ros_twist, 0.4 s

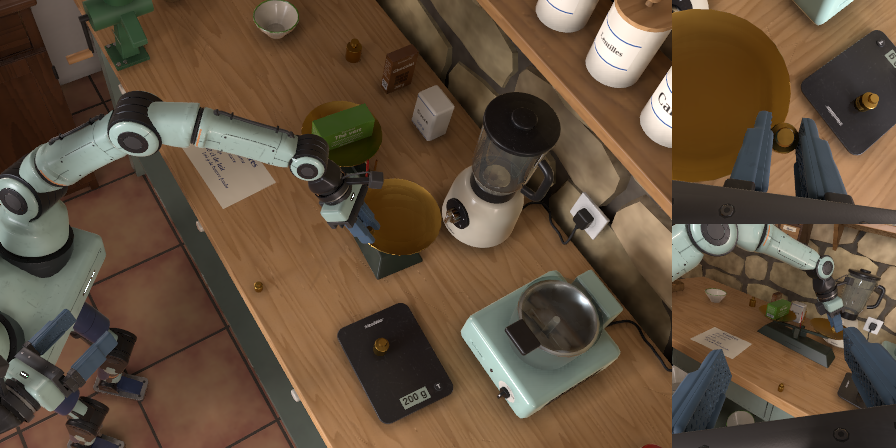R 256 -125 361, 34 94 -7, 87 -29 40, 94. L 636 264 200, 59 -6 -80, -9 -100 1, 22. Camera 661 -454 1470, -6 49 -87, 97 25 7

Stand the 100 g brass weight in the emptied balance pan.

right_twist: {linear: {x: 0.000, y: 0.000, z: 0.000}, angular: {x: 0.00, y: 0.00, z: 0.00}}
right_gripper: {position: 0.094}
left_twist: {linear: {x: 0.074, y: 0.130, z: -0.050}, angular: {x: 0.00, y: -0.01, z: 0.17}}
left_gripper: {position: 0.000}
